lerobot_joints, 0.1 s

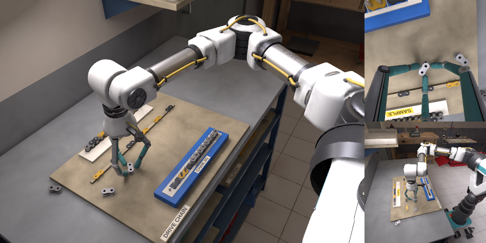R joints 98 36 -92 113 91 -89 30, 563 -85 28, 0 0 -100, 69 73 0, 30, tips 0 -21 199, 19 11 199, -18 11 199. Torso joints 272. Base. Camera 104 314 694, 43 -63 -65, -84 -54 -3
{"j1.pos": 98.2, "j2.pos": 36.2, "j3.pos": -92.4, "j4.pos": 112.7, "j5.pos": 91.1, "j6.pos": -88.5, "j7.pos": 29.7, "grip.pos": 17, "thumb_x.pos": 0.0, "thumb_y.pos": -20.7, "thumb_z.pos": 199.3, "index_x.pos": 18.9, "index_y.pos": 10.8, "index_z.pos": 199.1, "middle_x.pos": -18.3, "middle_y.pos": 10.5, "middle_z.pos": 199.3, "t1.pos": 272.4, "forward.pos": 0.0, "left.pos": 0.0, "turn_left.pos": 0.0}

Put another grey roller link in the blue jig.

{"j1.pos": 98.1, "j2.pos": 36.1, "j3.pos": -93.1, "j4.pos": 112.6, "j5.pos": 90.7, "j6.pos": -87.8, "j7.pos": 29.6, "grip.pos": 13, "thumb_x.pos": 0.0, "thumb_y.pos": -16.8, "thumb_z.pos": 199.3, "index_x.pos": 15.3, "index_y.pos": 9.0, "index_z.pos": 199.1, "middle_x.pos": -14.2, "middle_y.pos": 8.5, "middle_z.pos": 199.3, "t1.pos": 272.5, "forward.pos": 0.0, "left.pos": 0.1, "turn_left.pos": 0.0}
